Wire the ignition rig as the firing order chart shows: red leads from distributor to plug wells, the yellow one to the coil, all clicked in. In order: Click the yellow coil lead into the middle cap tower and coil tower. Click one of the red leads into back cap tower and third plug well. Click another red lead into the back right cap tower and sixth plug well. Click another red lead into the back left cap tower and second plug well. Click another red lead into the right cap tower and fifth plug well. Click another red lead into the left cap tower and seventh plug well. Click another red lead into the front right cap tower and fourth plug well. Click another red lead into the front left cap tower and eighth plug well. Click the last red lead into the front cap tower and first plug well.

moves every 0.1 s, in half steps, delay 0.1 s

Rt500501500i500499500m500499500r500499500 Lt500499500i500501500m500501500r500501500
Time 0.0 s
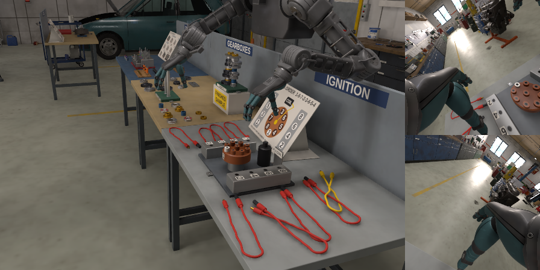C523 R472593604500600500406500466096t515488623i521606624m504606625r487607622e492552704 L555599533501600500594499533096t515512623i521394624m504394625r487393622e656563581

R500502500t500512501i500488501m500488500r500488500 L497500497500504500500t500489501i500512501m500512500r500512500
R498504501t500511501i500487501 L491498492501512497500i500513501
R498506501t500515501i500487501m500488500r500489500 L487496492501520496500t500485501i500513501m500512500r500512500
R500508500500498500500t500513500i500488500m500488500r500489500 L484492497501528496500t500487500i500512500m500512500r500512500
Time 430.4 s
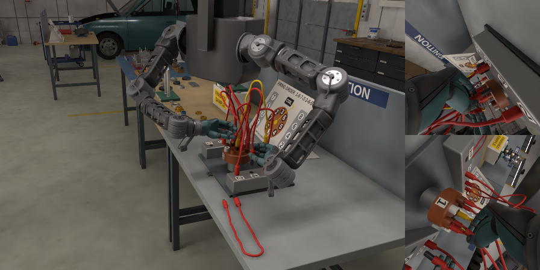C523 R534629558594515468532504595010t516536624i521561626m504561624r488555622e435606624 L551637535434512574425500434009t516463623i522440626m504440624r488443622e611571529

hold
hold
hold
hold
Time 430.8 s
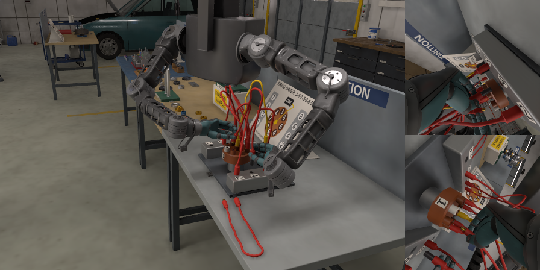C523 R534629558594515468532504595010t516536624i521561626m504561624r488555622e435606624 L551637535434512574425500434009t516463623i522440626m504440624r488443622e611571529

hold
hold
hold
hold
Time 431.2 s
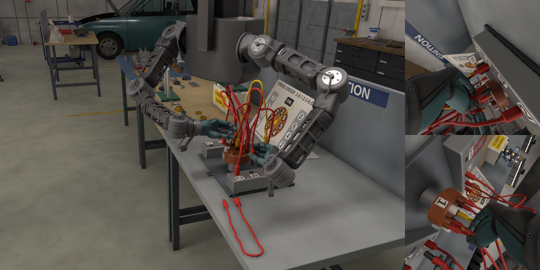C523 R534629558594515468532504595010t516536624i521561626m504561624r488555622e435606624 L551637535434512574425500434009t516463623i522440626m504440624r488443622e611571529

hold
hold
hold
hold
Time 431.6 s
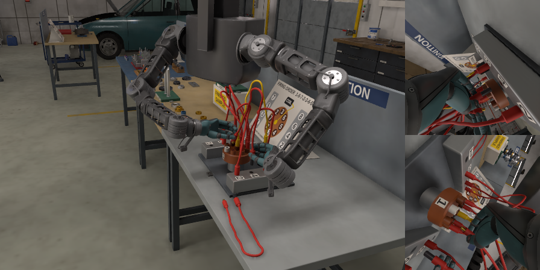C523 R534629558594515468532504595010t516537624i521561626m504561624r488555622e435606624 L551637535434512574425500434009t516463623i522440626m504440624r488443622e611571529

hold
hold
hold
hold
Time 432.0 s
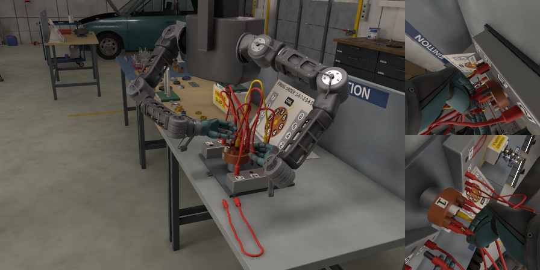C523 R534629558594515468532504595010t516537624i521561626m504561624r488555622e435606624 L551637535434512574425500434009t516463623i522440626m504440624r488443622e611571529

hold
hold
hold
hold
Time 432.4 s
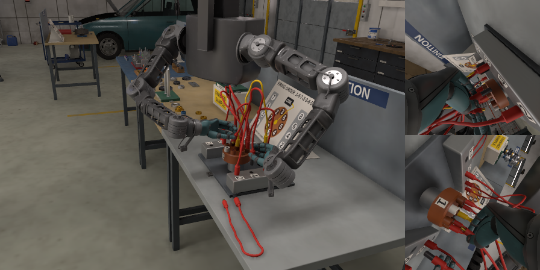C523 R534629558594515468532504595010t516537624i521561626m504561625r488555622e435606624 L551637535434512574425500434009t516463623i522440626m504440624r488443622e611571529

hold
hold
hold
hold
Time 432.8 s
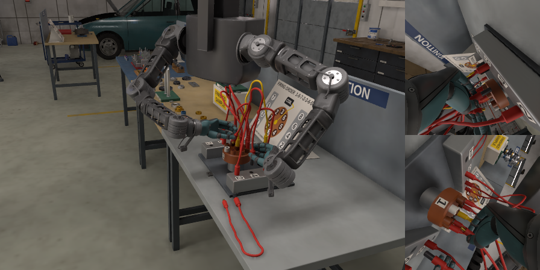C523 R534629558594515468532504595010t516537624i521561626m504561625r488555622e435606624 L551637535434512574425500434009t516463623i522440626m504440624r488443622e611571529

hold
hold
hold
hold
